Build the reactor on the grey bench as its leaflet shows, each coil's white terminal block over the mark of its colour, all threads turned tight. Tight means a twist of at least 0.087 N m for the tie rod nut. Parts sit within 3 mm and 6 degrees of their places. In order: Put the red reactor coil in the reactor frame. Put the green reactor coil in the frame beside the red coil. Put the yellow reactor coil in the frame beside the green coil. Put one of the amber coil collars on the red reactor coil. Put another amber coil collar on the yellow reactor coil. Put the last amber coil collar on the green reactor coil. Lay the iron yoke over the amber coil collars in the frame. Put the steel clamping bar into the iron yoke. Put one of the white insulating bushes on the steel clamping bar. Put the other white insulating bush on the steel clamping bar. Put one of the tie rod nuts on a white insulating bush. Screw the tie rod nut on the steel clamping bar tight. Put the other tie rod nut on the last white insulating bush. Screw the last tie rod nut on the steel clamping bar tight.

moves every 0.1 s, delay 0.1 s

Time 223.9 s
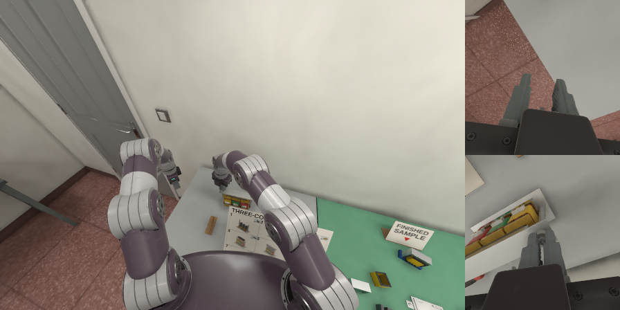C546 R490691372500600500422500562009e516592322 L424689374500600500552500414031e438581328

R501499499500556500500
R501499499500555500500
R500499499500555500500
R500499499500556500500
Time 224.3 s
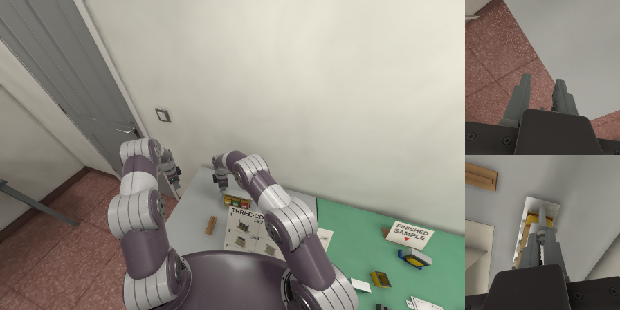C546 R490691372500600500490500599009e516592322 L424689375500600500552500414031e438581328

R500499499500556500500
R500499500500556500500
R501499500500555500500
R501499500500556501500
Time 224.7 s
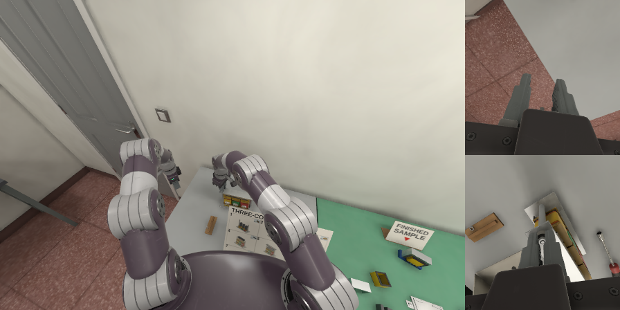C546 R490691371500600500565500576009e516592322 L424689375500600500552500414031e438581329

R501499500501556501500
R501499500500556500500
R501499500500556500500
R501499500501556500500
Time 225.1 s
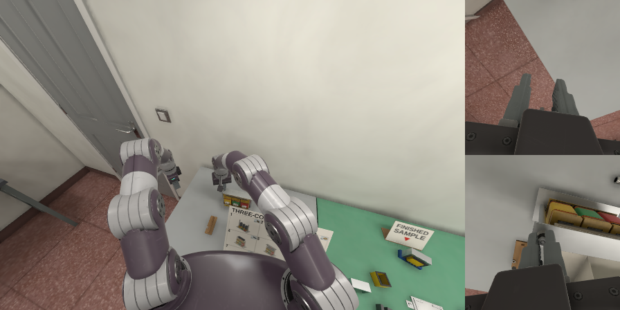C546 R490691371500600500600500507009e516592322 L424689375500600500552500414031e438581329

R501499500501556500500
R501499500501556500500
R501499500500556500500
R502499500500556500500
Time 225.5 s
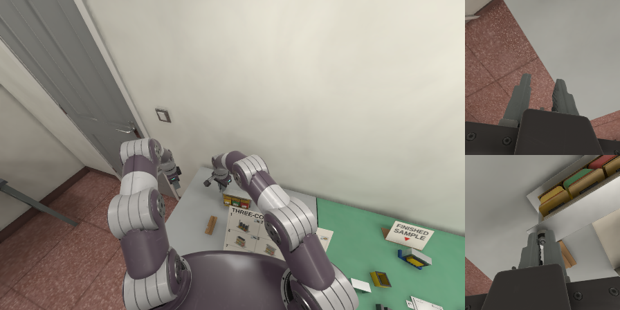C546 R490691371501600500574499432009e516592322 L424689375500600500552500414031e438581329

R502499500501555500500
R502499500501556500500
R502499500501556500500
R502499499501555500500
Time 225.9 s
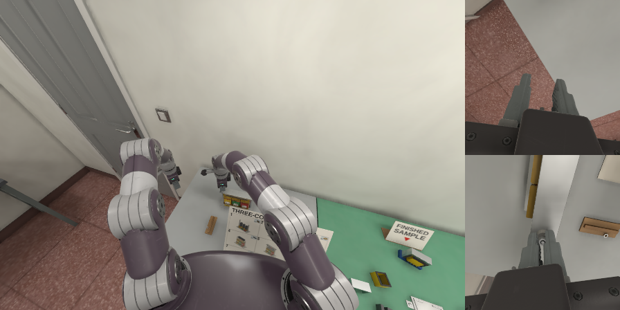C546 R490691372500600500502500400009e516593323 L424689375500600500552500414031e439581329

R502499499501556500500
R502499499500552500510
R502499499500533500507
R501499499500513500500
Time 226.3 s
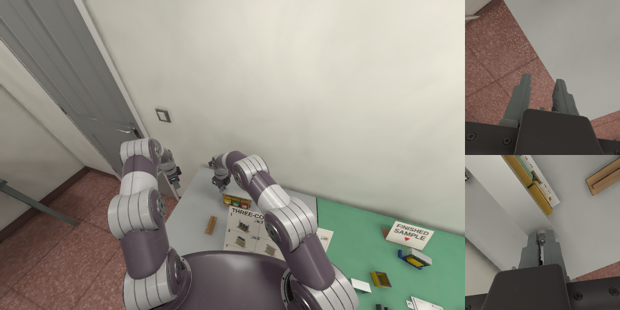C546 R490691372500600500426500433017e516592322 L424689374500600500552500414031e439581328

hold
R500499498500496500500
R501499499500477500500
R501499499500457500500
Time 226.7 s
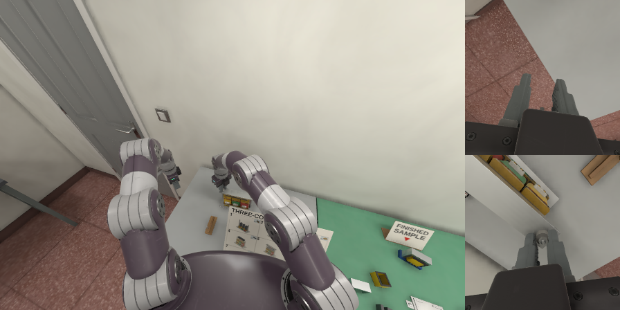C546 R489691371500600500426500432016e516593322 L424689374500600500552500414031e438581328

R501499499500447500500
R501499499501444500500
R501499499501444500500
R501499499500445500500
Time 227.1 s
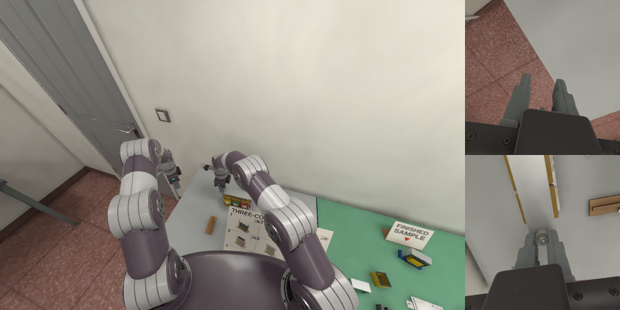C546 R490691372501600500483500401016e516592322 L424689374500600500552500414031e438581328

R501499499499445500500
R501499499500445500500
R501499499500444500500
R501499498500444500500
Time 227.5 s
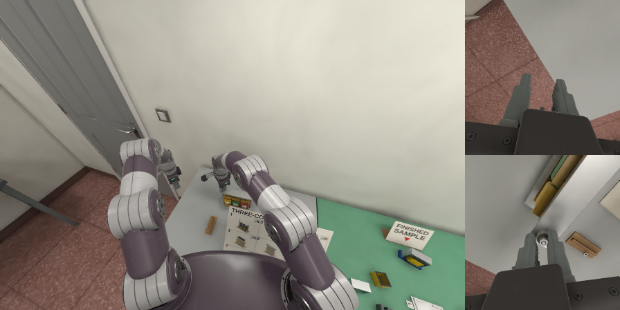C546 R490691372500600500559500419016e516592322 L424689374500600500552500414031e438581328

R501499498500444500500
R501499499500444500500
R501499499500445500500
R501499499500445500500
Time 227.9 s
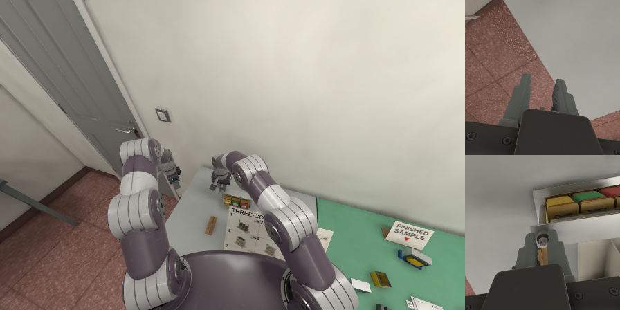C546 R489691372500600500599500487016e516592322 L424689374500600500552500414031e438581328

R501499499500444500500
R501499499500444500500
R501499499500444500500
R501499498500444500500
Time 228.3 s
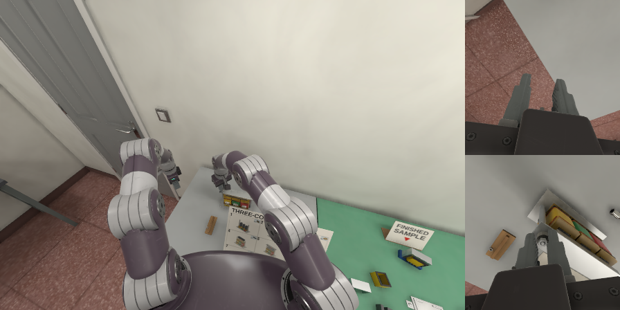C546 R489691372500600500578500562016e516592322 L424689374500600500552500414031e438581328

R501499498500444500500
R501499499500445500500
R501499499501445500500
R501499499501444500500
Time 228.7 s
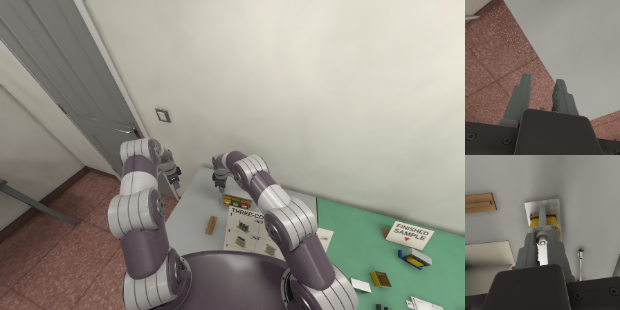C546 R489691371500600500509500600016e516593322 L424689374500600500552500414031e438581328

R501498499500444500500
R501499499500444500500
R501499499500444500500
R501499499500448500500
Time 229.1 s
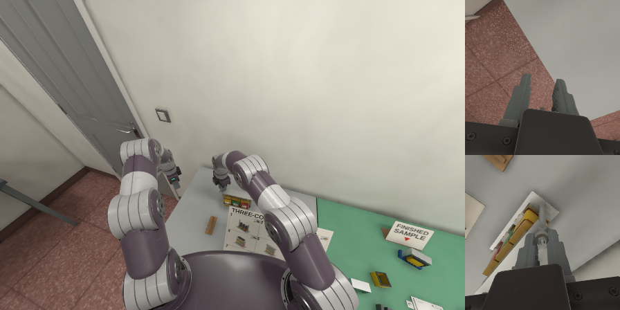C546 R490691372500600500434500576016e516593322 L424689374500600500552500414031e438581328

R501499499500466500500
hold
hold
R501498499501500501484
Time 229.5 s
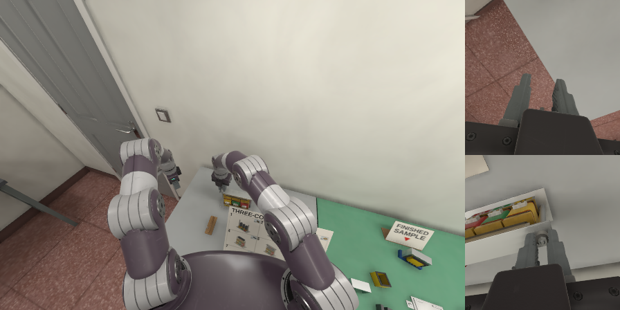C546 R490691372500600499406501535016e516593322 L424689374500600500552500414031e438581328

hold
hold
hold
hold
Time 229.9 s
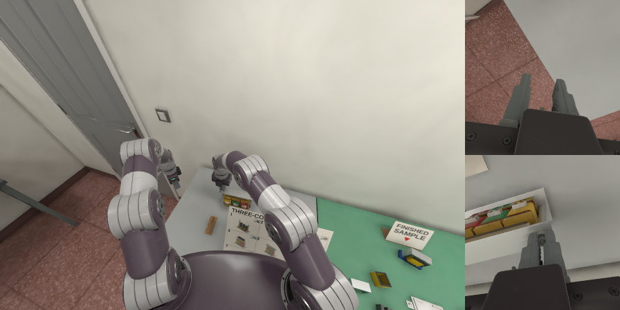C546 R490691371500600500406500535009e516592322 L424689374500600500552500414031e438580328

hold
hold
hold
hold
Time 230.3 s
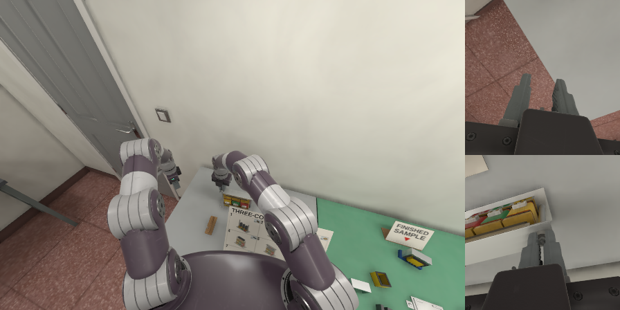C546 R490691371500600500406500535009e516592322 L424689374500600500552500414031e438580328

hold
R501498499500523500500
R501498499500545500500
R501498499500555500500
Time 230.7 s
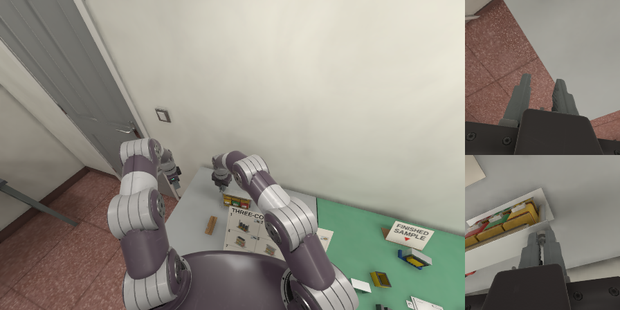C546 R490691371500600500416500554009e516592322 L424689374500600500552500414031e438580328

R501498499500555500500
R501498499500556500500
R501498499500555500500
R501498499500556500500
